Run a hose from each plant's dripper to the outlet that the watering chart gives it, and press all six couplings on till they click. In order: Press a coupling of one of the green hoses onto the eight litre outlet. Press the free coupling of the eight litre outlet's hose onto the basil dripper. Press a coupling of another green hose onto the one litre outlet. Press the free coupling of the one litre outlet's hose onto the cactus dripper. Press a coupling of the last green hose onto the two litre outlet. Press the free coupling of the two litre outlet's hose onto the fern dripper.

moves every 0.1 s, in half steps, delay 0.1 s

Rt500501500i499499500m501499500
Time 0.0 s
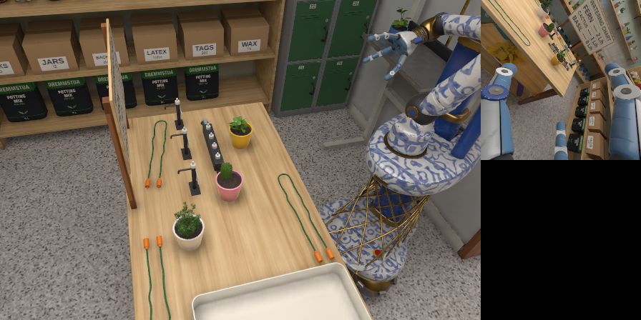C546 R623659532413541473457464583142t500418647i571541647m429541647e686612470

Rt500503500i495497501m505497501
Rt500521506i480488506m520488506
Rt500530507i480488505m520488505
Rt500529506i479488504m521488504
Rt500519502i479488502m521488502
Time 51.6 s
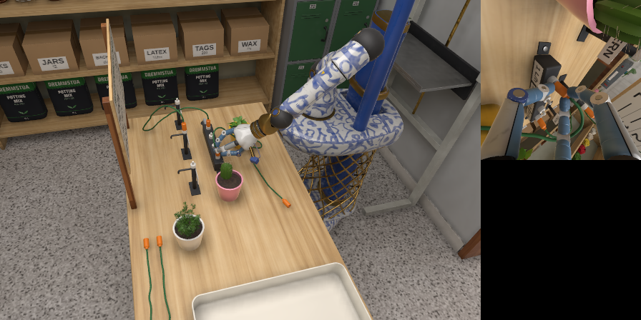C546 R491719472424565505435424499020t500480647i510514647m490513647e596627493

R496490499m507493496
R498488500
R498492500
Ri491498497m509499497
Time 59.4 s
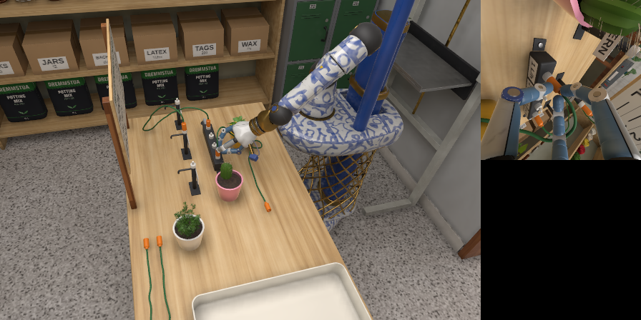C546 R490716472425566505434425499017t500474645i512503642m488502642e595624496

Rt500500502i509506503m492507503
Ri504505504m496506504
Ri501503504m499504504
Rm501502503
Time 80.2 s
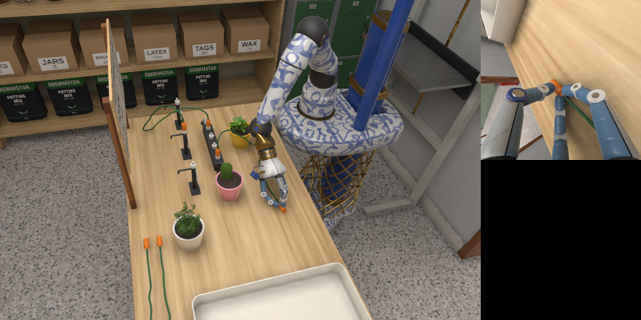C546 R541735429529571435471571565012t500481646i510504645m490504645e557625504

R500492500
R500484500
R500476500
R500470500
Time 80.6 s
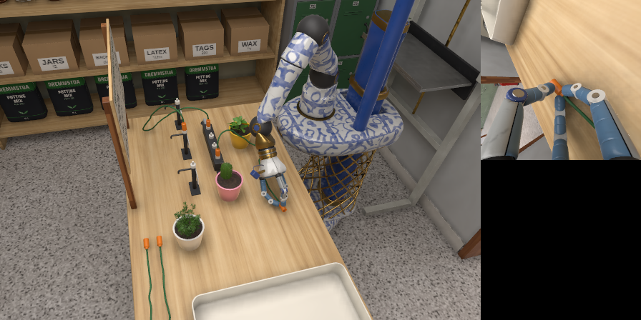C546 R541733429529571435471571565012t500481646i510505645m490504645e558624505

R500466500
R500468500
R500480500
hold
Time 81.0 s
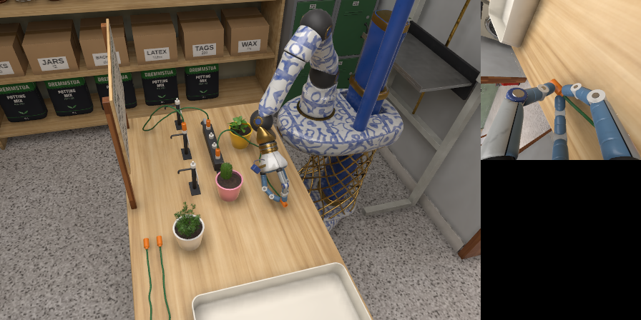C546 R541727429528571435471571565012t500481646i510505645m490504645e560621508

hold
hold
R499482504
R498464510
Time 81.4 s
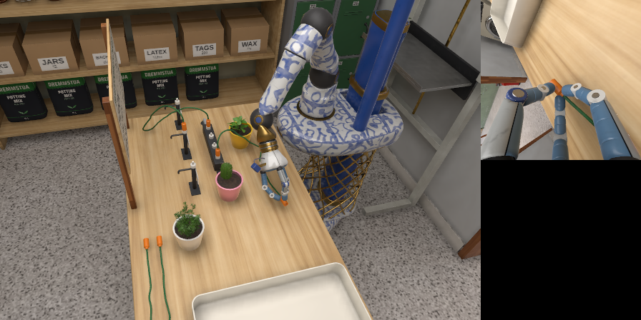C546 R541726429529571435471571565012t500481646i510505645m490504645e561620508

R498448522
R495440536
R494432552
R491428568
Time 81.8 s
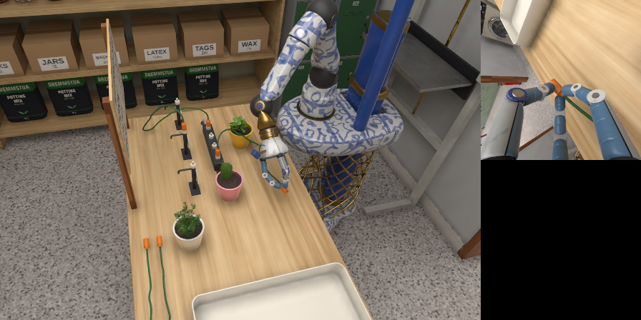C546 R540714434528571435471571564012t500481646i510505645m490504645e564615515

R489426579
R487428587
R488436583502498502500
R487444581503496507500
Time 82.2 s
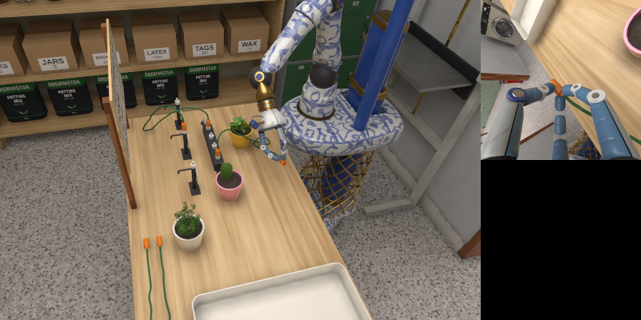C546 R538699451528571435471571564012t500481646i510505645m490504645e571608531

R487448581506492513500
R486448585508490522500
R483448590510488532500
R478450596513486539500
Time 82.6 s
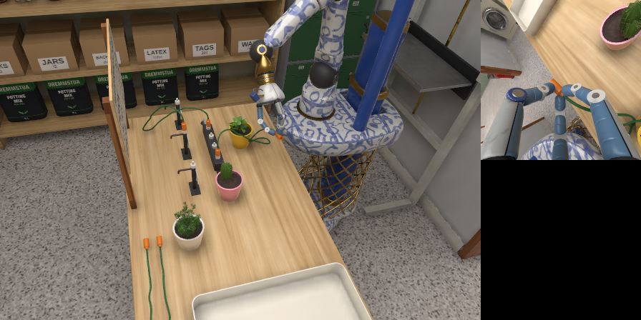C546 R535688468521576438459564565012t500481646i510505645m490504645e580604546

R471452600516482544500e554504580
R466456602520480545500
R459460600522480547500
R449466596525478550500
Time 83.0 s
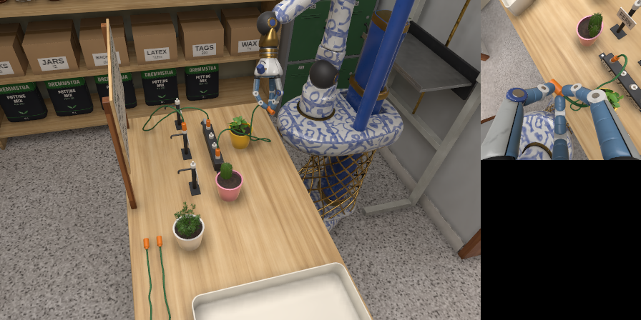C546 R528679490503586448435541564012t500481646i510505645m490504645e592605562

R440476590527476552500
R431484587529476550500
R420494578533476551500
R409502570535476549500
